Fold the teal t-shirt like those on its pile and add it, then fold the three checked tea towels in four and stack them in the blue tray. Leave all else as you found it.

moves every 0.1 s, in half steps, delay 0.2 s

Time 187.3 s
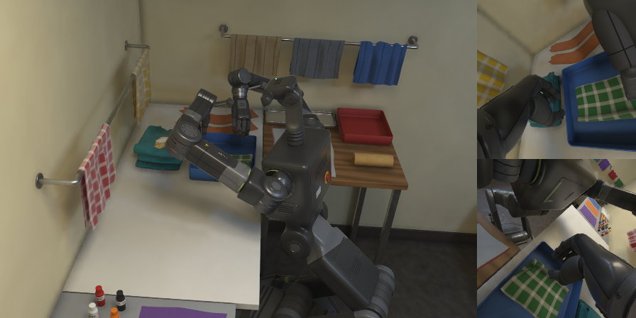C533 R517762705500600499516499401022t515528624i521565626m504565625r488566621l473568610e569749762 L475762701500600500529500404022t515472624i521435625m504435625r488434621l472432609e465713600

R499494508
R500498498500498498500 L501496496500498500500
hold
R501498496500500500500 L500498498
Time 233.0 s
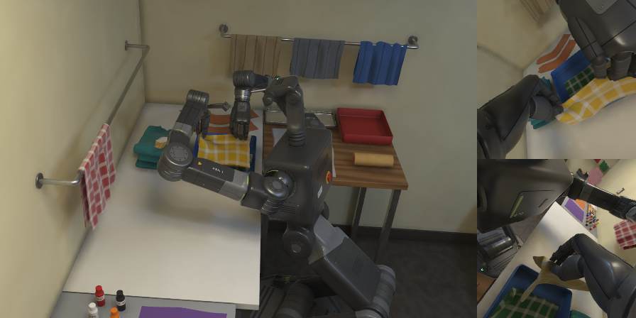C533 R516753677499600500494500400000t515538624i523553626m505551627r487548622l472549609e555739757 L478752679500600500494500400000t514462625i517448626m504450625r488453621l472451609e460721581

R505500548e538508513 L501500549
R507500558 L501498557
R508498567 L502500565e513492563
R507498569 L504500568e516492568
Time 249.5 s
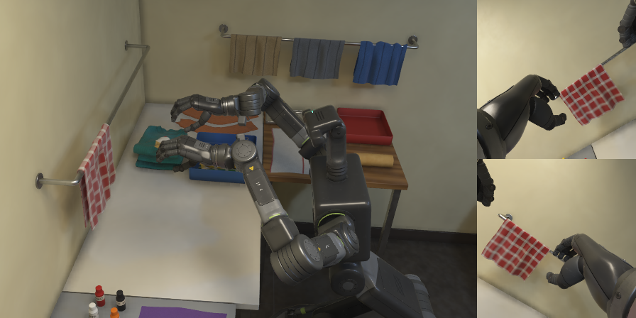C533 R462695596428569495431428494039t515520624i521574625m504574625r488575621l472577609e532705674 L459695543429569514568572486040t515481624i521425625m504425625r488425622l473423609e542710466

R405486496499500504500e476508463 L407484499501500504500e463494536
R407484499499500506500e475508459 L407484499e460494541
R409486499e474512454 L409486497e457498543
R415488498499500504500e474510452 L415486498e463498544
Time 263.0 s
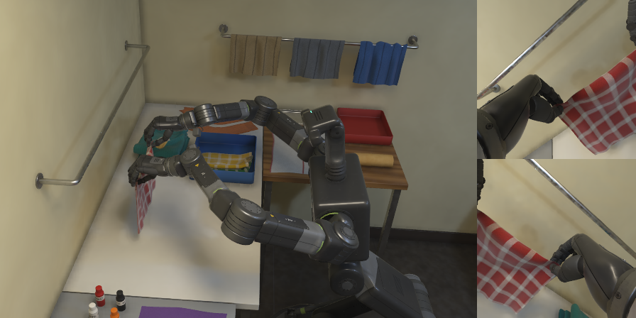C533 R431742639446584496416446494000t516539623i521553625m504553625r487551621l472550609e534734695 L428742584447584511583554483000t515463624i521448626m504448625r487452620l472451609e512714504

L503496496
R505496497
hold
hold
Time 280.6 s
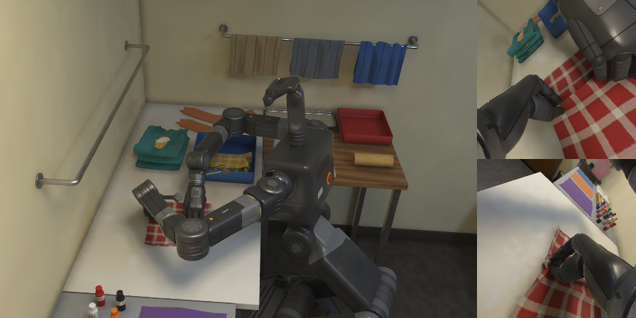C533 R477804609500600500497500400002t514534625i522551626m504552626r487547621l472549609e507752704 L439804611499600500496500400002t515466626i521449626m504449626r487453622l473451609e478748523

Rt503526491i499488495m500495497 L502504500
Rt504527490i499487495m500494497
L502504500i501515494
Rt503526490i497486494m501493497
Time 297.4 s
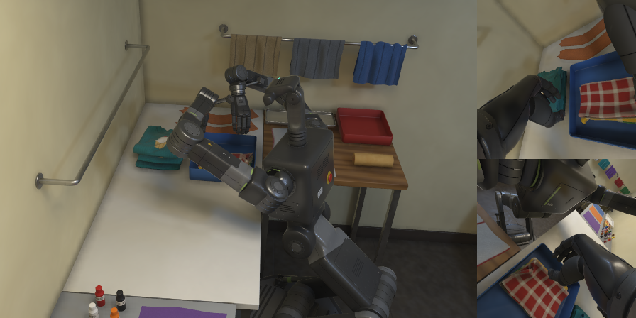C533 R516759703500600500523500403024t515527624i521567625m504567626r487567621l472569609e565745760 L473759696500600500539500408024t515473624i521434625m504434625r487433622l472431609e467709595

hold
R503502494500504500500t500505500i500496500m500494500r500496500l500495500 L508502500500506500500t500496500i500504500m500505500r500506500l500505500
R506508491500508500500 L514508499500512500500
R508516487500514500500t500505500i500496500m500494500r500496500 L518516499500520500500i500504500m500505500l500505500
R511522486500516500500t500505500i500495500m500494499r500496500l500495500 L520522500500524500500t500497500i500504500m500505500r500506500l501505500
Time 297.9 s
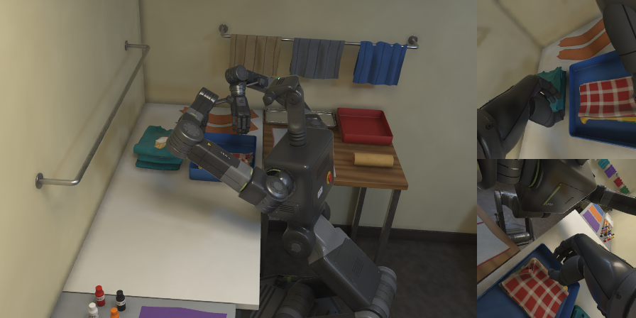C533 R517759702500600500522500402020t515529624i521565625m504564626r487565621l472567609e565746760 L474760696500600500537500407021t515471624i521435625m504436625r487436622l472433609e467709595

R511532486500518500500t500504500m500494500r500496500l500495500 L520532500500528500500t500497500i500504500m500505500r500506500l501505500
R511540486500520500500t500504500i500495500m500494500r500496500e535510507 L521542498500532500500t500497500i500504500m500505500r500506500l500505500
R509548485500520500500t500505500i500495500m500495500r500496500l500495500e537512507 L519550497500532500500t500497500i500504500m500505500r500506500l500505500e481536503
R507552487500520500500i500495500m500495500r500496500l500495500 L515554497500532500500t500497500i500504500m500505500r500505500l500505500e483540503
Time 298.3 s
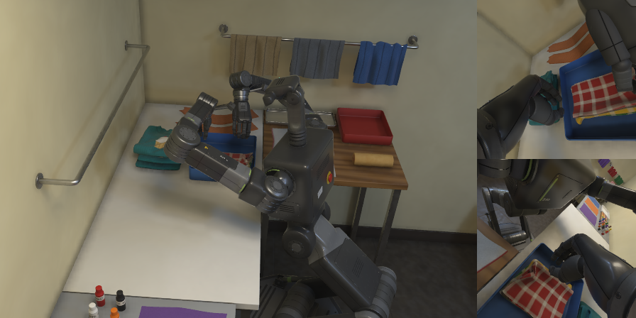C533 R519765700500600500511500401008t515535624i521560625m504557625r487560621l472560609e570748761 L478765697500600500521500402011t515467624i521440625m504442625r487443622l473439609e464713596

R504558489500518500500t500505500i500495500r500496500l500495500 L509558498500530500500t500496500i500504500m500505500l500505500
R502564488500516500500t500505500i500495500r500495500l500496500 L505564497500528500500t500496500i500505500m500504500l500504500
R502572490500512500500t500502499i500498499m500499499r500495500 L503572494500518500500t500496500i500505500
R502574490t501510497i500494498m500497499 L502576490t500496500e488538498
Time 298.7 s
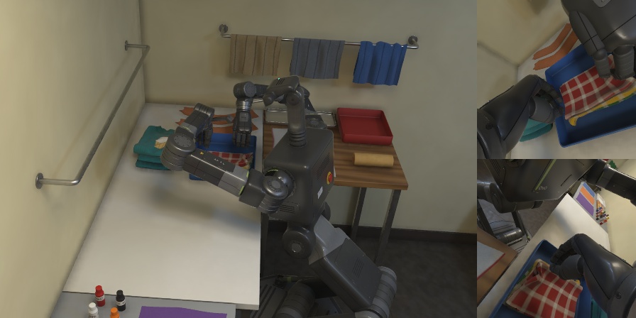C533 R520776698500600500497500400000t515540625i521554626m504551626r487555621l472555609e576751762 L480777697500600500499500400002t515464624i521445625m504448625r487449622l472445609e461722596

R502558490t502517493i499491496m500495497 L502558490t500496500e494524501
R500534490t502522490i499488495m501494497 L500534490t500496500e496516499
R500522490t501513495i499492497m501497498 L500522490t500496499i499504499m500501499e496512497
R500520492t502510496i499493497m501496499r500496500l500496500 L500520490t501488495i499508497m500503498e497510495
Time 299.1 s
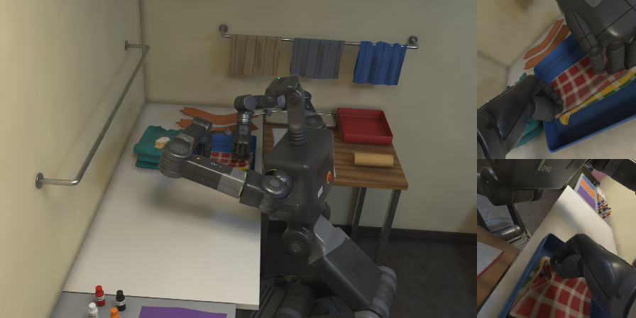C533 R520790696500600500493500400000t515544623i521552625m504549625r487551621l472553609e580756762 L480790696500600500493500400000t515460624i521448626m504450625r487449622l472447609e458729596

R500520492t503517493i499489496m500494498 L501520492t501487495i499509497m500504498e496512497
R501518492t503519491i499487494 L501520492t501496499i500504499m500501500e496512497
R501518492i499487495m500494497 L500518492t501498500m500502500r500502500l500501500e498508500
R501516492 L500514492t502491497i499508497m501504499r500504500l500504500
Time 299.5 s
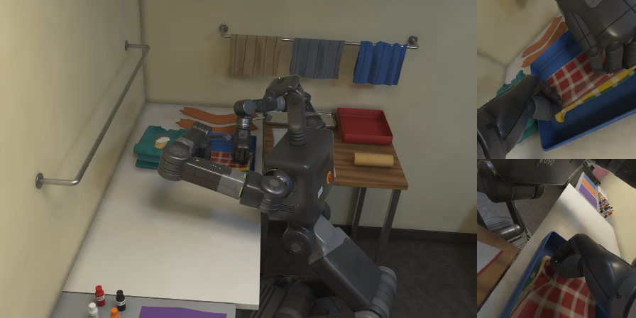C533 R519794695500600500493500400000t515545623i521553626m504548625r487548621l472550609e580757762 L480794694500600500493500400000t515457623i521449626m504451624r487449622l472447609e457732596

R501512492 L501512494t502481492i498513495m501506498
R501510494 L501510494t503477490i498514494m501507497
Rt503517492
Lt503480491
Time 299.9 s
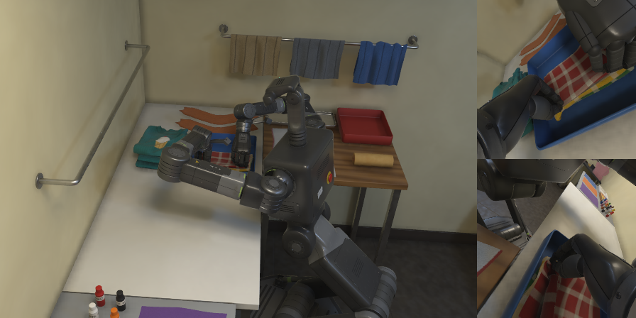C533 R520797694500600500493500400000t515547622i522553626m504547625r487547621l472549609e580759762 L480798693500600500494500400000t514457624i521450626m504453625r487452622l472450609e457733595

hold
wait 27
R500494500 L500492500
R500486500 L502486502
R502480502 L501480504
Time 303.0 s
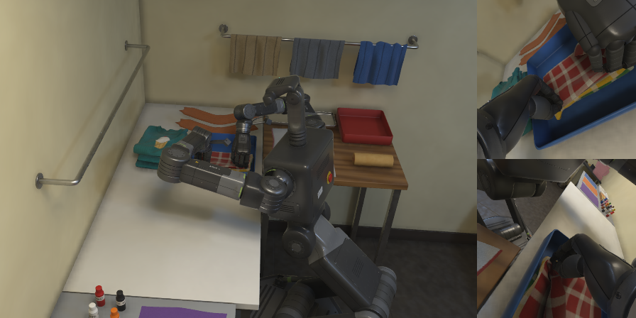C533 R520798694500600500493500400000t515547622i522553626m504547624r487547621l472549609e580759762 L480798693500600500494500400000t514456623i520449626m504453625r487453622l472451609e457734595

R501476504 L501476504
R501472506 L501472504
R501470506 L503470505
R501470504 L501470504
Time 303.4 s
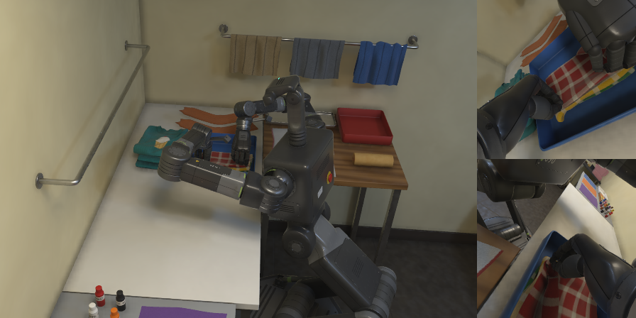C533 R520794695500600500493500400000t515547622i522553626m504547625r487547621l472549609e580758762 L480794694500600500493500400000t514456623i520449626m504453625r487453622l472451609e457732595

R501468506 L501466506
R497462507500498500500e496482501 L495452503500492500500t502490496i500508497m500500498r500496500l500496500e508472500
R494454509 L488438498500484500500e511462498
R492450509500496500500 L484428497502482500500i500507497e512456492
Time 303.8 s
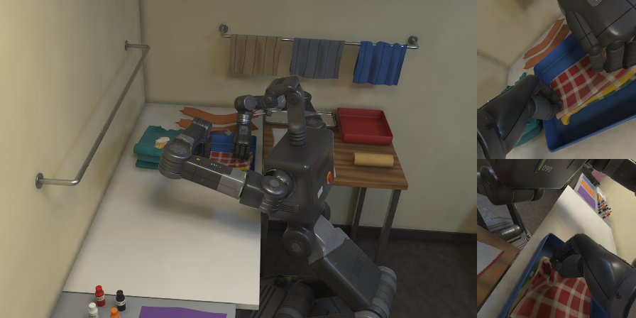C533 R520789696500600500494500400000t515547622i522553626m504547625r487547621l472549609e580756762 L480789696500600500494500400000t514456623i520449626m504453625r487453622l472451609e458730596

R493452507m501497497r500504500l501504500 L487434495500482500500t501493497i500506497m500501499r500499500
R493456507500496500500 L489438496500484500500t501500500i500503499m500500501
R495460507t502510496i498491496m501499499 L489446496500486500500t500500499i500503499
R495468505t500500499i499496499m500501501l500501500 L491454496500488500500
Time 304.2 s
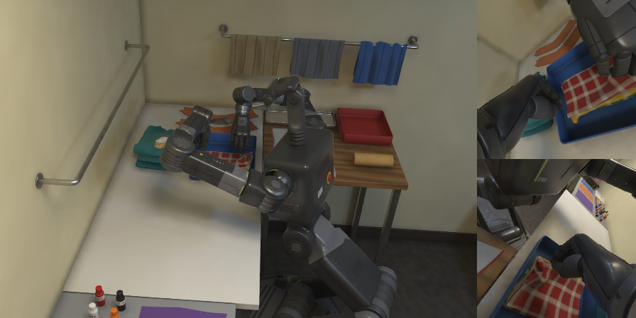C533 R518779699500600500496500400000t515547622i522553626m504548624r487549621l472551609e578753762 L477775696500600500507500400000t514456623i522448626m504451624r487449622l472447609e460722595

R497472504502498500500t500498500i500498499m499501501 L493460497500490500500t500499499i500503499
R498482500t500498500 L496476497500494500500
hold
Rm500501500 Li499502499
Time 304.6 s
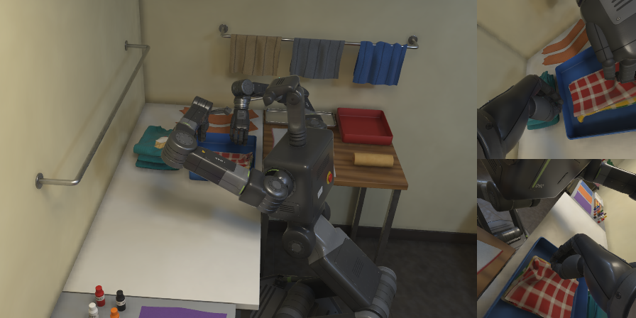C533 R517773700500600500497500400000t515544623i522553626m504549625r487551621l473553609e576751762 L475767695500600500514500401000t515458623i522449626m504451625r487449622l472447609e462718594

hold
hold
R501484494500504500500t500498500i500501500m500503500r500503501l499503501 L500486480500498500500t500501500i500499500m500497500r500497500l500497501
R500468490500508500500t499485502i500513502m500513502r500511501l497514502 L499472461500494500500t500514502i501486502m500487501r499487501l498487502e505478464
R501450486500512500500t500471502i502527502m500529502r499528501l498523502 L497458442502490500500t500529501i502471501m499471501r500476501l499472501
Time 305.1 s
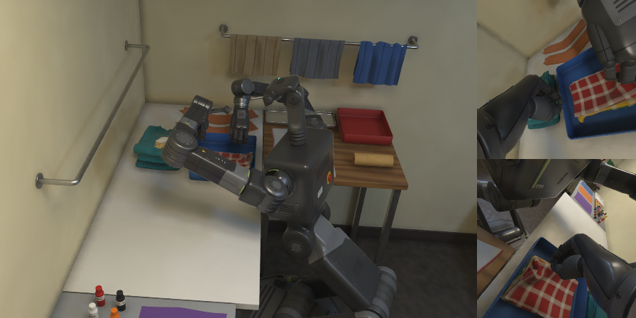C533 R517773700500600500497500400000t515543623i522553625m504550625r487551621l473553609e575750762 L475767695500600500515500401000t515458623i522448626m504451625r487449622l472447609e462717594

R501440482500514500500t500468500i499526500m501531500r500530500l500525500 L498452433502488500500t500531500i500473500m500469500r500474500
R501432482500518500500t500478500i499520499m501521499l501518499 L496446422500486500500t500522499i499481498r501482499l501483499
R499430482500518500500t500489499i498510498m500510499r501510499l501513498e489464496 L495442418498486500500i498490498m501489499r501489499l502490498
R499428484500518500500t500497500i499504499l502507499e487458493 L495442418498486500500r500493499
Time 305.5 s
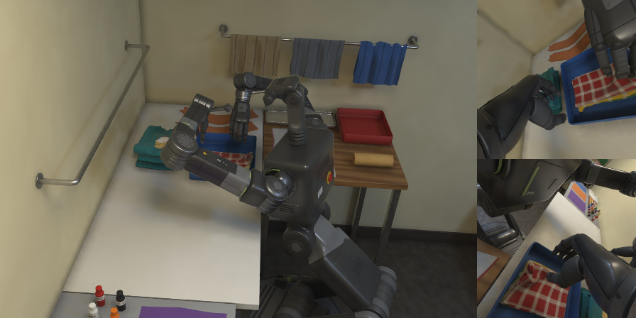C533 R517763698500600500489500401048t515515625i522578627m504578626r487579623l471577611e574747762 L475759684500600501521501402048t515485624i523422627m504422626r487424623l471421611e463713584

R499430482500518500500m500502500 L497444420500488500500t500500501i499498500
R501438484500516500500 L497450428500488500500
R501444486500514500500 L496452436500490500500
R500454488500512500500 L498462447498490500500e518488457
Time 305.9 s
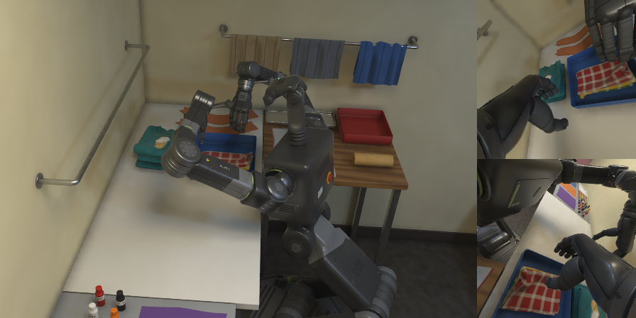C533 R517749695500600500476500403060t515509624i521584626m504584626r487585622l473587610e571739761 L473748668500600501530501405061t514491624i521415625m504416625r487415621l472414609e466709569

R500464490500510500500 L500470457
R501476494 L501482474498496500500
R501490496500502500500
hold
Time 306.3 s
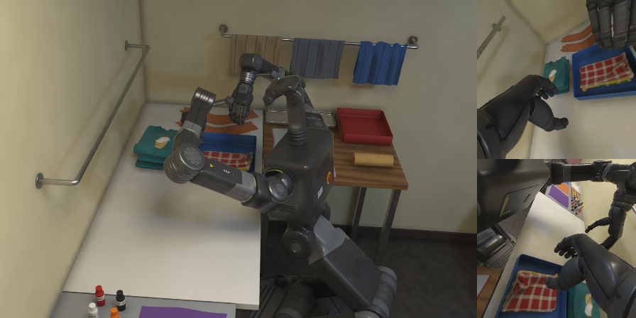C533 R516741693500600500468500405060t515509624i521584626m504585626r487585622l473587610e569734760 L473741658500600500536500407060t514490625i521416625m504416625r487415621l472413609e469708559

hold
hold
hold
R502498498
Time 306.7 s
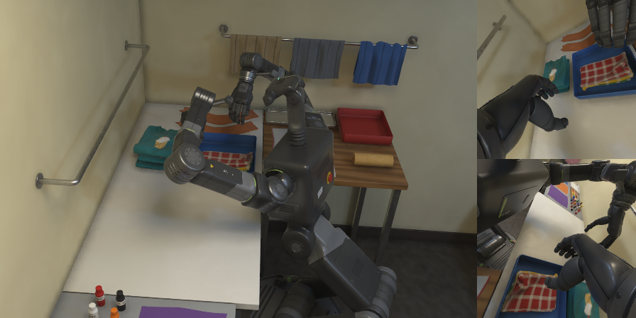C533 R516740693500600500468500405060t515509624i521584626m504585626r487585622l473587610e569734759 L473740658500600500536500407060t514490625i521416625m504416625r487415621l472413609e469708559

hold
hold
hold
hold
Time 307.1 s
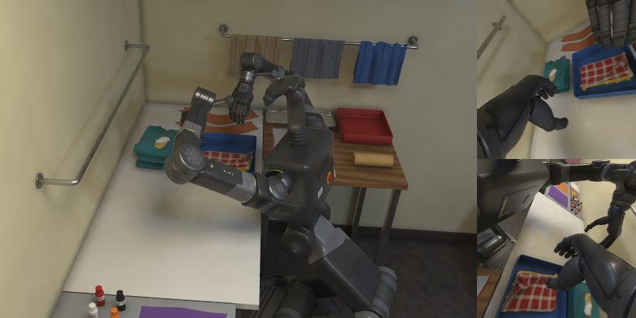C533 R516740693500600500468500405060t515509624i521584626m504585626r487585622l473587610e569734759 L473740658500600500536500407060t514490625i521416625m504416625r487415621l472413609e469707559

hold
hold
hold
hold
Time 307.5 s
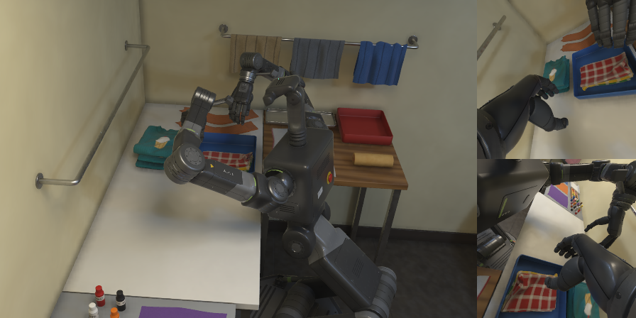C533 R516740693500600500468500405060t515509624i521584626m504585626r487585622l473587610e569734759 L473740658500600500536500407060t514490625i521416625m504416625r487415621l472413609e469707559

done
